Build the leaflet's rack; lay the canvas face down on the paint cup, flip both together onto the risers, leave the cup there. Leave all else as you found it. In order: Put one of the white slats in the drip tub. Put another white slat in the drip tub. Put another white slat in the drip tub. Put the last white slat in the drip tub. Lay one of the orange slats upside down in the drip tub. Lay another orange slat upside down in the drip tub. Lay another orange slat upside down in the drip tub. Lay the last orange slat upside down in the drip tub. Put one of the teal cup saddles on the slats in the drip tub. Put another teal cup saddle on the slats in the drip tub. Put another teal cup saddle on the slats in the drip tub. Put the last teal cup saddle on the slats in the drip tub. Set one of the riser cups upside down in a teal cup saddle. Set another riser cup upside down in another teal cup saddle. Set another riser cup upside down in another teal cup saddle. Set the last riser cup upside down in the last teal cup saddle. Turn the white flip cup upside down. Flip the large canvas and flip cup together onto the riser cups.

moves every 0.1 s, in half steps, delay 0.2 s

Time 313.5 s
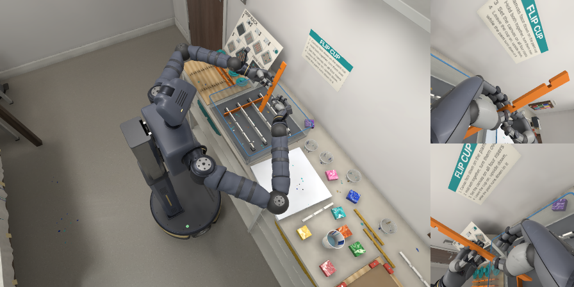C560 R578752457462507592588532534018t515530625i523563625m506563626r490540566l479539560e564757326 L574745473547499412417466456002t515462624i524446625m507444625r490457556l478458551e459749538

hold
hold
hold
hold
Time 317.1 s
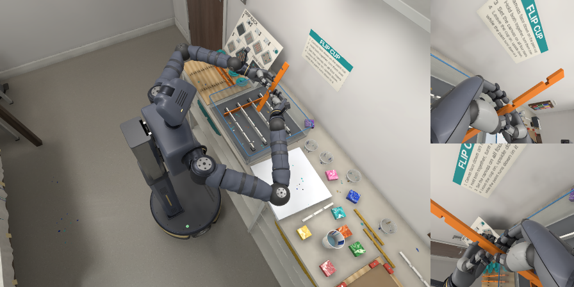C560 R574752467455501589585532542001t516539625i524555626m507555626r490542556l478541551e567760336 L574745473547499412417466456017t515469624i524437626m506437625r490459563l478460556e459749538

L492500514t500498500i500503500m500502501r500501502l501501501
L485502526506500501500t500496499i499503499m500501500r500501501
L475506538514500504500t500498500i500502500m500502500r500501501
R496502502499496495500 L467512543523500504500e456490511
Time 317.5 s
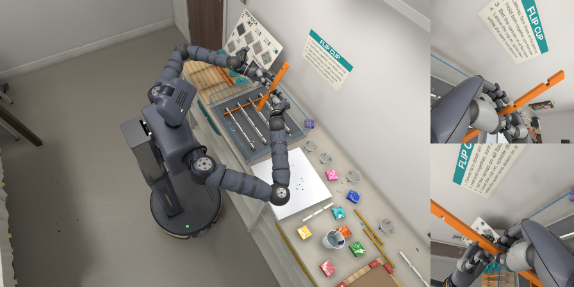C560 R574752467455501589585532542001t516539625i524555626m507555626r490542556l478542551e567760336 L573745475547499412417466456017t515469624i524437626m506437625r490459565l478460559e457749538

R495506504498490487500 L463516546532502505500
R497510505496484479500 L463518546537502508500
R499514506495478474500 L465520542537502508500
R498514511495472466500e505514522 L466518540538502507500
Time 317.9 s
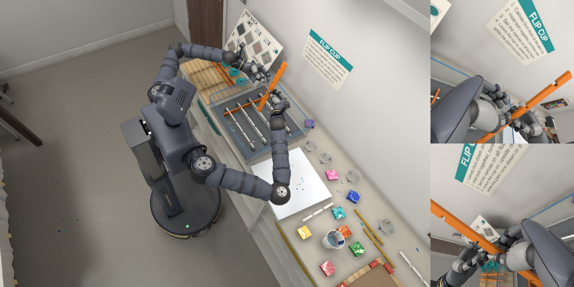C560 R574753467452504588584529545001t516539625i524556626m507555626r490542556l478542551e567758336 L566748484547515413418471451013t515467624i524439626m506439625r490460566l479461559e449748540

R496516511495470462500e505550531 L465518542540502508500
R491520511495468462500e504550535 L464518544540502508500
R491518511494466459500e505532538 L463520543540502508500
R491518511495464457500 L463522543541502509500
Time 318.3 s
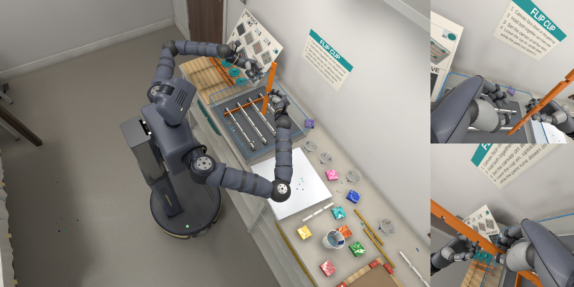C560 R573757469439520576579511560001t516539625i524556626m507555626r490542556l478542551e568761340 L558754494544543421419482445013t515467624i524439626m506439625r490460566l479461559e441746541

R490520513494464456500 L462522545541504509500
R490520513494466456500 L462524545541502509500
R490518513495466457500 L463524543541502509500e471488499
R488518512494466459500 L461522542541502509500
